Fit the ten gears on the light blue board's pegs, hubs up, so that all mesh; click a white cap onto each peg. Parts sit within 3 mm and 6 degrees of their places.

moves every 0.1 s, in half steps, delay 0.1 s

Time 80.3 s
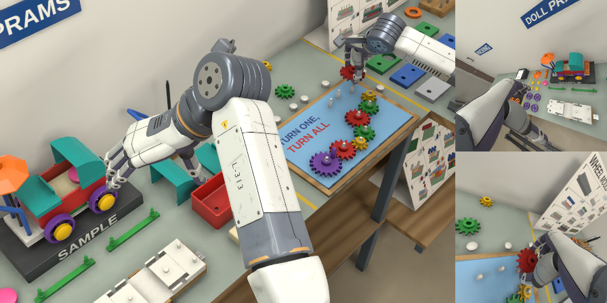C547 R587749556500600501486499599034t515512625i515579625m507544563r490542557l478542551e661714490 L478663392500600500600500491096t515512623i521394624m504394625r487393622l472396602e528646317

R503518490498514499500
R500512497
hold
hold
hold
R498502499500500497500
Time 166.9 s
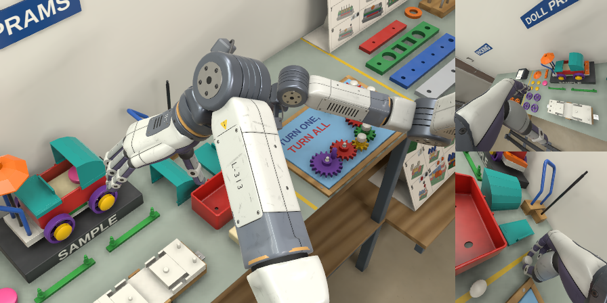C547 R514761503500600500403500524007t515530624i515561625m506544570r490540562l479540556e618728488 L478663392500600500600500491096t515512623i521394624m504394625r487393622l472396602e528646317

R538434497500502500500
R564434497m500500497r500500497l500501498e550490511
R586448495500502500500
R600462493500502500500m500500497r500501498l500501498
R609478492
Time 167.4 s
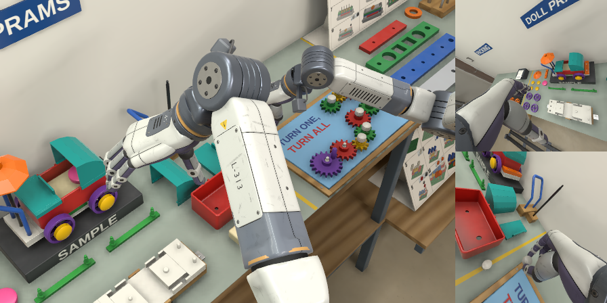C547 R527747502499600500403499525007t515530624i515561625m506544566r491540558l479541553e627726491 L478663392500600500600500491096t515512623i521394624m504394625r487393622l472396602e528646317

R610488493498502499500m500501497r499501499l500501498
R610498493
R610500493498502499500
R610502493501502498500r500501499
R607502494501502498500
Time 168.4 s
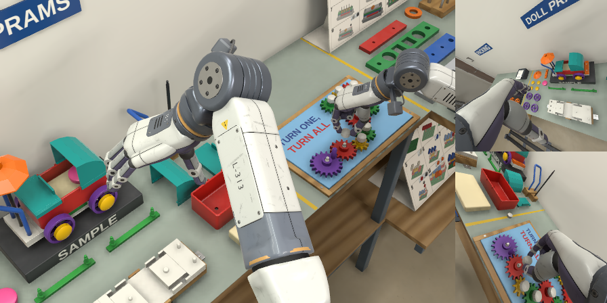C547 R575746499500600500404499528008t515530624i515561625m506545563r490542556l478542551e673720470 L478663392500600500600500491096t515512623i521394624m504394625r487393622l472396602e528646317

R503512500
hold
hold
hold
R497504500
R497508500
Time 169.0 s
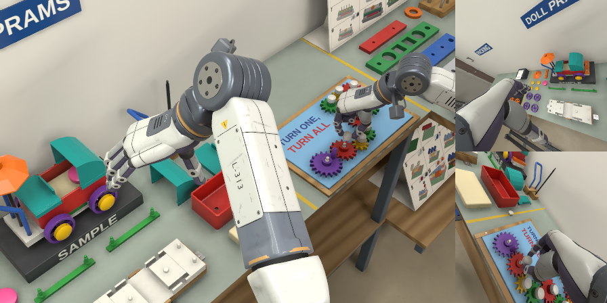C547 R575748499499600500404499528008t515530624i515561625m506545563r490542556l478542551e674720467 L478663392500600500600500491096t515512623i521394624m504394625r487393622l472396602e528646317

R497518500
R500526500
R500528500
R500522500
R500516500
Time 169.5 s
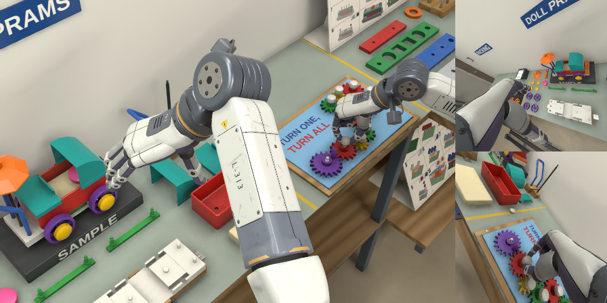C547 R575753499500600500404499528008t515530624i515561625m506545563r490542556l478542551e674721466 L478663392500600500600500491096t515512623i521394624m504394625r487393622l472396602e528646317

R498510499
hold
R500502500
hold
hold
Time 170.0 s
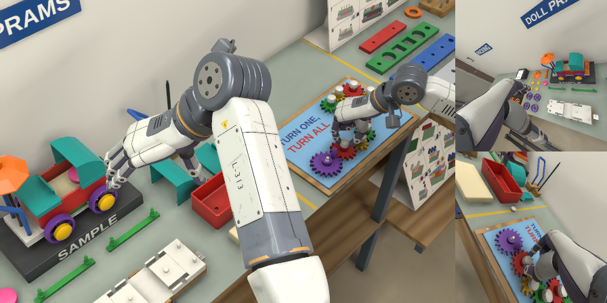C547 R575755499499600501404499528008t515530624i515561625m506545563r490542556l478542551e674722465 L478663392500600500600500491096t515512623i521394624m504394625r487393622l472396602e528646317

Rt501506499i501495499
R500500500t499500500i500499500
Rt500498500i500502500
R500498500t500496500i500504500
R500488500t501493500i500508500m500500502r500499502l500499501
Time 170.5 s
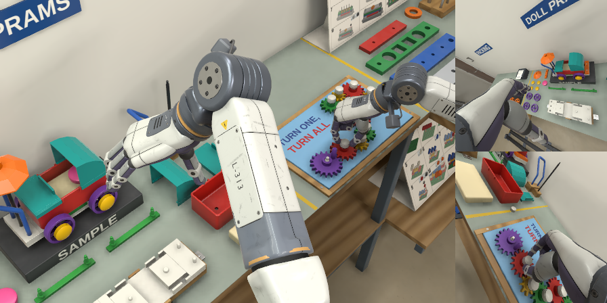C547 R575755499500600500404499528010t515529625i515563626m506545563r490542556l478542551e674722465 L478663392500600500600500491096t515512623i521394624m504394625r487393622l472396602e528646317

R496474499t500495500m500497504r500497503l500500503
R478466493t500498500m500500505r500499506l500499503
R456464485m500500506r500500504l501498506
R432472479m500500506r500499503
R417480472498500499500i500499500m500500505r500500502l500500503
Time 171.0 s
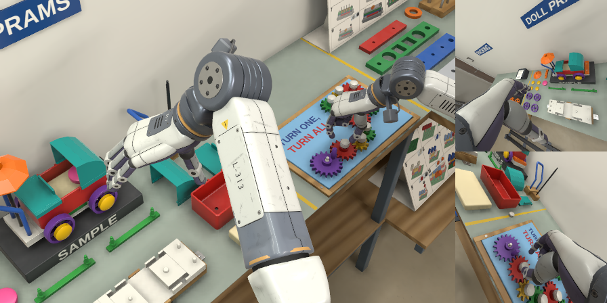C547 R571749498499600500404499529019t515523625i515571626m506544568r490540561l478540555e670722469 L478663392500600500600500491096t515512623i521394624m504394625r487393622l472396602e528646317

R408488470m500500503r500500502l500500502
R411494470m500500502r500500502e407528536
R410498469r500500502
R410502469r500500502
R410508469
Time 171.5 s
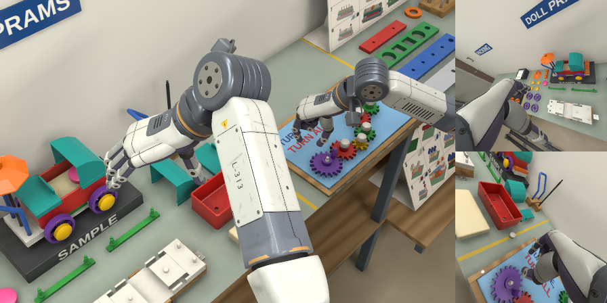C547 R550746491500600500404500529018t515523625i515570626m506543574r490540565l478539559e649729480 L478663392500600500600500491096t515512623i521394624m504394625r487393622l472396602e528646317

R414518470
R426532474
R444546481
R469544488
R488534496
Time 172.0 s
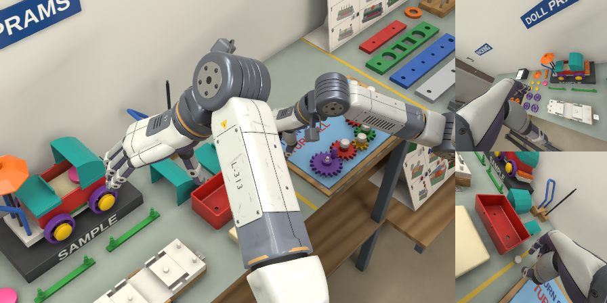C547 R530752484501600500404501528018t515523625i515570626m506543574r490540566l478539559e631733481 L478663392500600500600500491096t515512623i521394624m504394625r487393622l472396602e528646317

R497520500
R500512500
hold
hold
hold
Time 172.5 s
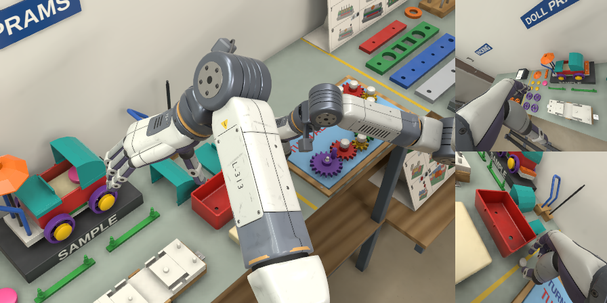C547 R529757484500600500404500528018t515523625i515570626m506543574r490540566l478539559e631734479 L478663392500600500600500491096t515512623i521394624m504394625r487393622l472396602e528646317

R503516500
R503530500t500506500i500493500
R503534500
R501526498t500505500i500493500
R500516500t500505500i500493500
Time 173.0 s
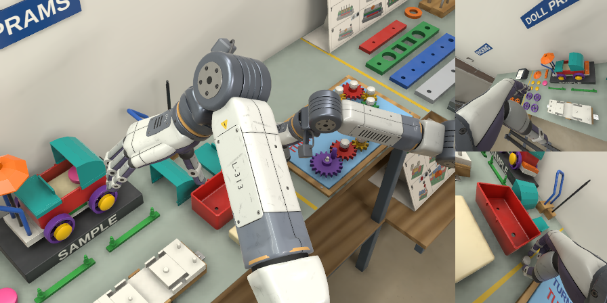C547 R529762484500600500404500529010t515528625i515564626m506543574r490540566l478539559e632735477 L478663392500600500600500491096t515512623i521394624m504394625r487393622l472396602e528646317

R500510500t500504500i501493500
Rt500504499i501494498
Rt501508497i502491496m500500498r500501498l501500498
Rt501512496i502488495m500500497r500500497
R500500500m500500497r500500497l501500497
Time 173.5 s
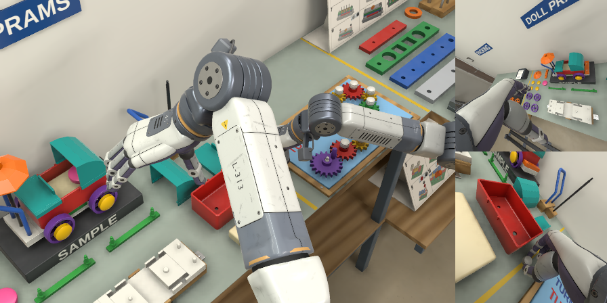C547 R529764483500600500404500528008t515529624i516561626m506543573r490540565l479539558e633735477 L478663392500600500600500491096t515512623i521394624m504394625r487393622l472396602e528646317

R500492500m500500497r500500497
R500478500m500500497r500500497l500500498
R504458501500498500500m500500497r500500497l500500498
R512444502500496500500
R527434504500492500500m500500497r500501497l500501498
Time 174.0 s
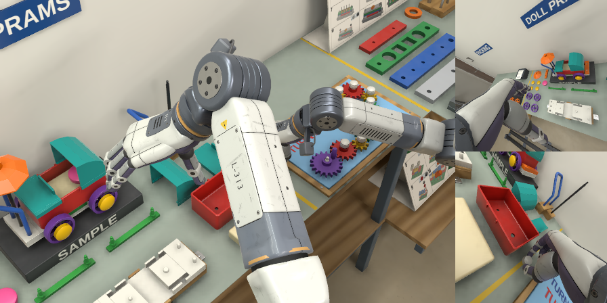C547 R530759484500600500404500528007t515529624i516560625m507544568r490540560l479540555e632735478 L478663392500600500600500491096t515512623i521394624m504394625r487393622l472396602e528646317

R549432506500490500500
R569444509500488500500m500500497r500501498l500501498
R584462510498488499500
R591480511498488499500t502512497m500501498r499501498l500501498
R591492511500490500500
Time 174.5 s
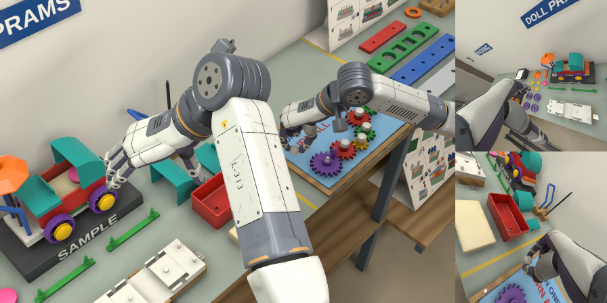C547 R545745485500600500402500519007t515529624i516560625m507544565r490541557l479541552e643729484 L478663392500600500600500491096t515512623i521394624m504394625r487393622l472396602e528646317

R588502511500490500500
R579508510500490500500i501489497m500501499r500502499
R555512505500490500500e556484471
R530516504e530492478
R509516502500496497500e511498493
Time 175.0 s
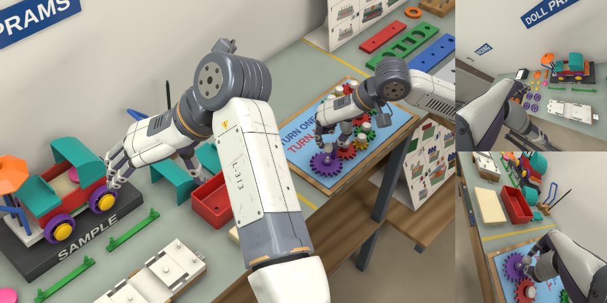C547 R563746487499600500401499511008t516530624i515561626m507545563r490543556l478542551e664722477 L478663392500600500600500491096t515512623i521394624m504394625r487393622l472396602e528646317

R502512501e502500497
Re498502499
hold
hold
R497504500
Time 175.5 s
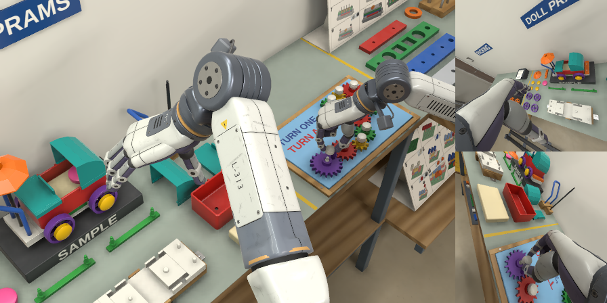C547 R564748488501600500400501510008t516530624i515561626m507545563r490543556l478542551e665722476 L478663392500600500600500491096t515512623i521394624m504394625r487393622l472396602e528646317

R496508502
R497518500
R500526500
R500528500
R500522500
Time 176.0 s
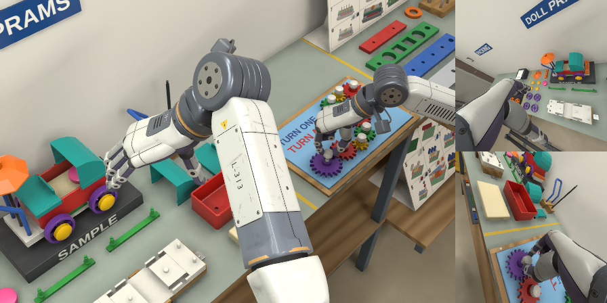C547 R563752488501600500400501510008t516530624i515561626m507545563r490543556l478542551e665723475 L478663392500600500600500491096t515512623i521394624m504394625r487393622l472396602e528646317

R500516500t500511497
R500510500
hold
hold
Rt500508498i501491497
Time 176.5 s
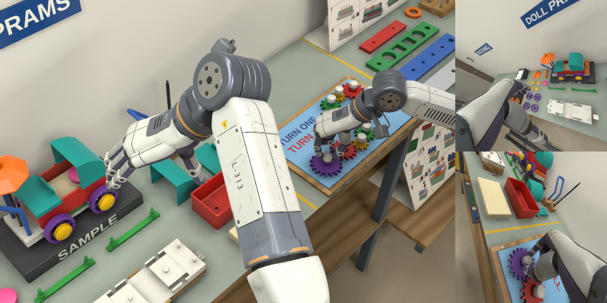C547 R563755488501600500400501510008t515530624i515561626m507545563r490543556l478542551e666723473 L478663392500600500600500491096t515512623i521394624m504394625r487393622l472396602e528646317

R500500500t500503499i500497499
Rt500499500i500501500
R500498500t500497500i499503500
R500488500t500495500i499505500
R500478500500500503500t500492500i500509499m500498503r500498504l500499504
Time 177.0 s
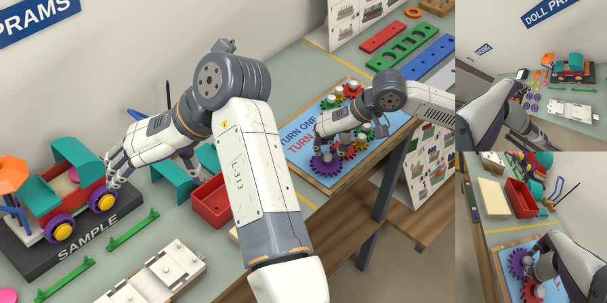C547 R563755488501600500400501510012t515527624i515563626m507545563r490543556l478542551e666724473 L478663392500600500600500491096t515512623i521394624m504394625r487393622l472396602e528646317

R502470501498500512500t500497500i500507499m500499504l500499503
R504468501497500520500i500503500m500499507r500498507l501498506
R507468501495500529500m500500506r500500504l500499503
R510472500494500536500t500501500m499500506r500500502l500500503
R513478503494500533500m499500502r500500502l500500502
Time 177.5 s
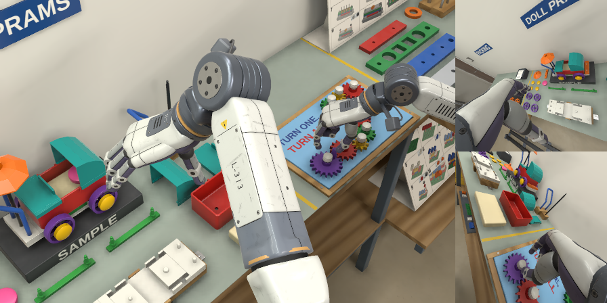C547 R563747488486599497401486510019t515523624i515570626m507544571r490541563l478540557e670723470 L478663392500600500600500491096t515512623i521394624m504394625r487393622l472396602e528646317

R515486504496500525500m500500502
R510494503497500513500m500500502r500500502
Rr500500502l501500501
R500500500
hold
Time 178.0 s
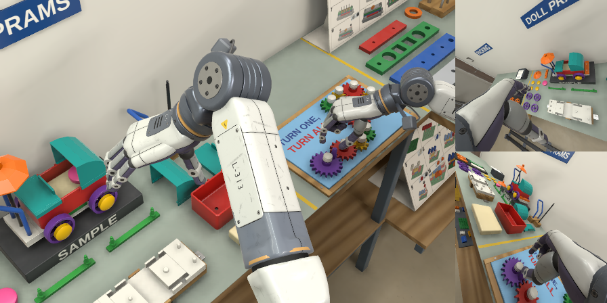C547 R565745488471595495405471510018t515524624i515570626m506543574r490541566l479539559e677721461 L478663392500600500600500491096t515512623i521394624m504394625r487393622l472396602e528646317

hold
Rt504502500i500503500m500500501
Rt528515498i500524499m499500514r500499507l500500501
Rt548535485i502545491m498529546r499507532l499500516
Rt546552469i508559478m497582544r494547553l492520540
Rt519559457i510544477m499601513r494592532l483562537
Rt494548463i508521486m500574484r494590500l480577510
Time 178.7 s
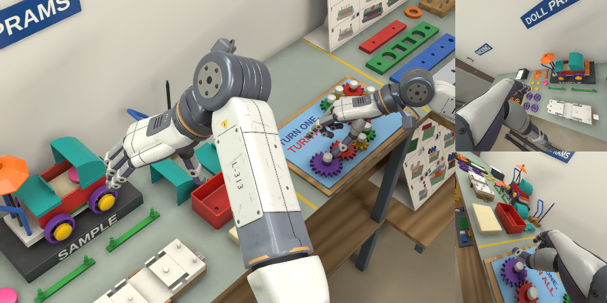C547 R565745488471596495405472510025t564556611i517616617m504574623r489550603l478541580e677721461 L478663392500600500600500491096t515512623i521394624m504394625r487393622l472396602e528646317

Rt487527480i505509492m501530483r496552481
Rt492509494i501500500m501506495l497521488
Rt497493507i494479516m500478513r500494504
Rt493479513i491445527m499430514r502456517l503479511
Rt483465512i493422520m501405480r505414498l511443508
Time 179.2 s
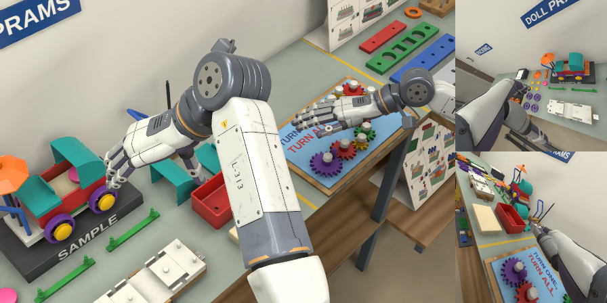C547 R565744488471596495405472510022t559601577i524634607m504642613r483637605l459617591e677721461 L478663392500600500600500491096t515512623i521394624m504394625r487393622l472396602e528646317

Rt471457501i498433505m502427454r507416460l517427478
Rt473464493i500462497m503469456r506452447l513448461
Ri501487497m501494480r502488465l509482464
Ri500499500m500499494
Rt493495497i500502500m500500498r500500497l501500494
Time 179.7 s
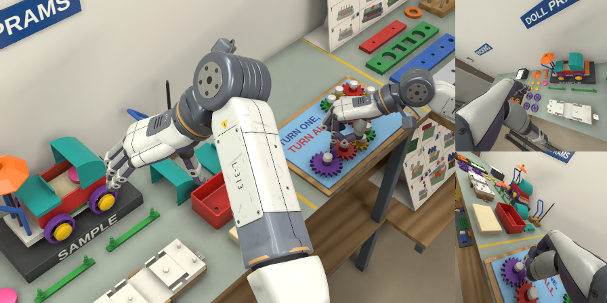C547 R565744488471596495405472510000t530551585i518544623m506544577r490540569l477538566e677721461 L478663392500600500600500491096t515512623i521394624m504394625r487393622l472396602e528646317

R500502500t496498498i500500499
R500504500t498498499i499500500m500500499
R501512498502502501500t497498498i499501501
R501522498502508501500t498499498
R501530498500512500500i500499500
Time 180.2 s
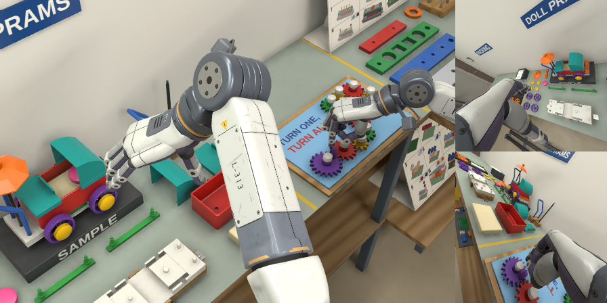C547 R565745488471595495405471511000t522544582i517549625m506544574r490540566l478538560e677721460 L478663392500600500600500491096t515512623i521394624m504394625r487393622l472396602e528646317

R500534500500514500500
R500534500500512500500
R500532500
R500528500
R503530500
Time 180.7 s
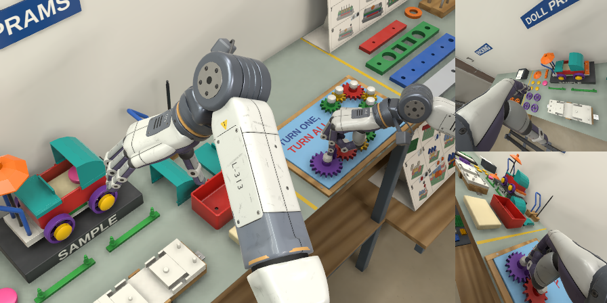C547 R565752488469595498406470519000t521544580i517547624m506544574r490540566l478538560e676724453 L478663392500600500600500491096t515512623i521394624m504394625r487393622l472396602e528646317

R502532501i500502501
Ri500502501
hold
R500534500
Ri499503501
R500530500
R500514500
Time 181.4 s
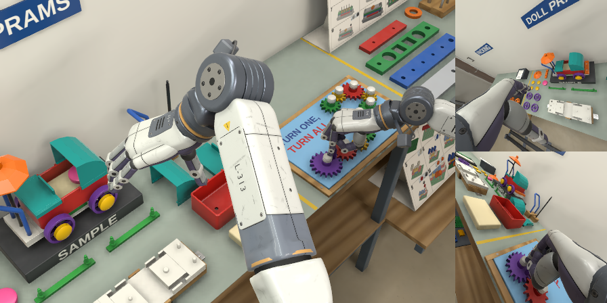C547 R565753488468595499407469519000t521544580i517547624m506544574r490540566l478538560e676724452 L479663392500600500600500491096t515512623i521394624m504394625r487393622l472396602e528646317

R500496503
R507482511e503494510
R518472519e511486512
R532476528500504500500i500499500
R539488534500510500500
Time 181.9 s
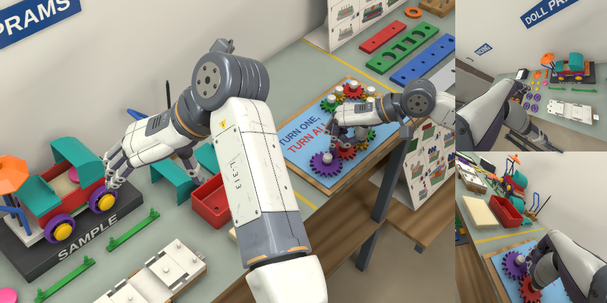C547 R567749490470595498406471520000t521544580i517550625m506544574r490540566l478538560e677723454 L478663392500600500600500491096t515512623i521394624m504394625r487393622l472396602e528646317

R543500539500516500500
R538506538501518498500
R529516528500516500500
R518524517500512500500
R509530507
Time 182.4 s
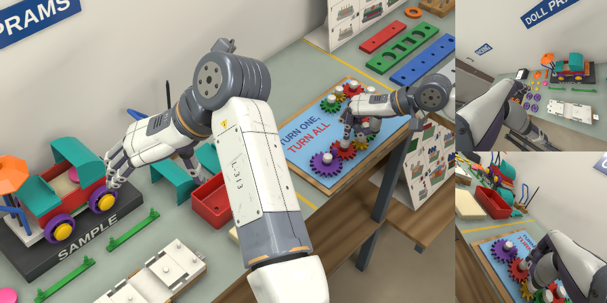C547 R576750499470595501409471531000t521544580i517548625m506544574r490540566l478538560e682720450 L478663392500600500600500491096t515512623i521394624m504394625r487393622l472396602e528646317

R503528502
R502526501i500499500
R502532501
hold
Ri500501500
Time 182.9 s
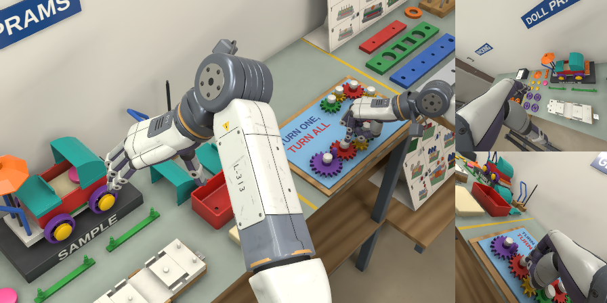C547 R577753499468595503411469533000t521544580i517547624m506544574r490540566l478538560e682720448 L479662392500600500600500491096t515512623i521394624m504394625r487393622l472396602e528646317

hold
Ri500501500
Ri500501500
R502520501
R502502501
R509492505
R524486512i500501500
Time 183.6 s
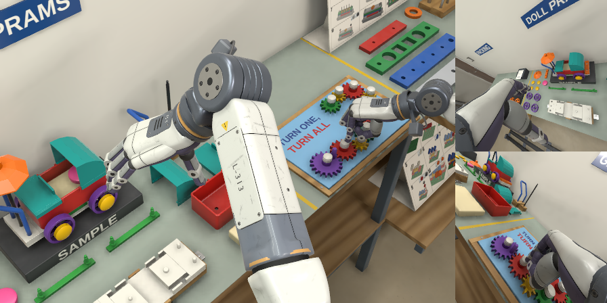C547 R577752499470595502410471533000t521544580i518546624m506544574r490540566l478538560e682720448 L478663392500600500600500491096t515512623i521394624m504394625r487393622l472396602e528646317

R539486516500504500500i500501500
R545492518500510500500
R540500517500514500500i500501500
R532510515500514500500i500501500
R521518509501510498500
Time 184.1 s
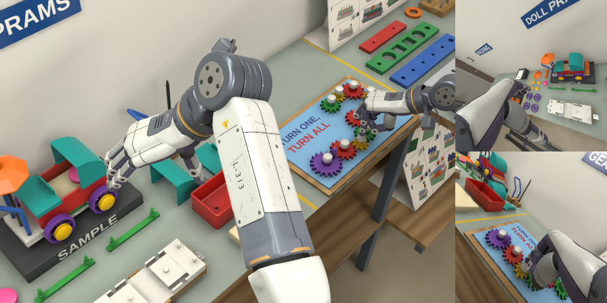C547 R586751503470595504412471539000t521543580i518545623m506544574r490540566l478538560e687715445 L478663392500600500600500491096t515512623i521394624m504394625r487393622l472396602e528646317

R510524503i500501500
R503524500
R502530501e493512489
R502532501
R502532501497500498500i499501501
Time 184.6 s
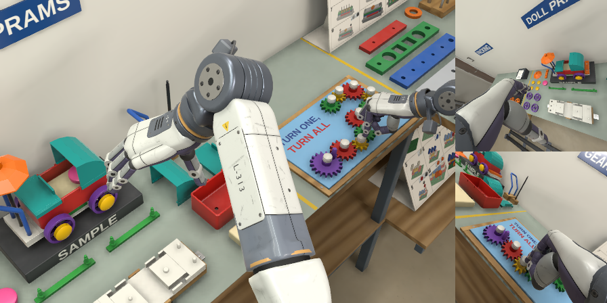C547 R588753504469595507414469541000t521543581i518545623m506544574r490540566l478538560e687716442 L479662392500600500600500491096t515512623i521394624m504394625r487393622l472396602e528646317

R502532501
Ri499504501
Ri499504501
R500530503i499502501
R500514503i499504501
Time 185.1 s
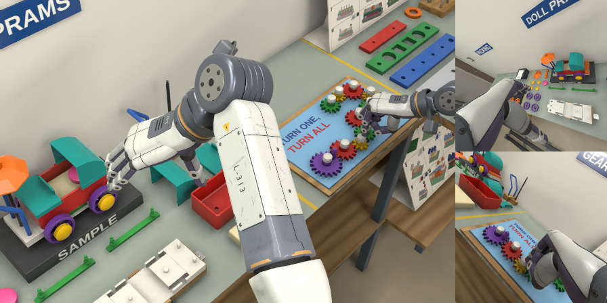C547 R588752504469595506414469541000t521544580i517547624m506544574r490540566l478538560e686716441 L479663391500600500600500491096t515512623i521394624m504394625r487393622l472396602e528646317

R502498504i499503501
R505490517i499502501
R510486526501502498500i499502501
R515490532500506500500i500499500
R517496534500512500500i500498499
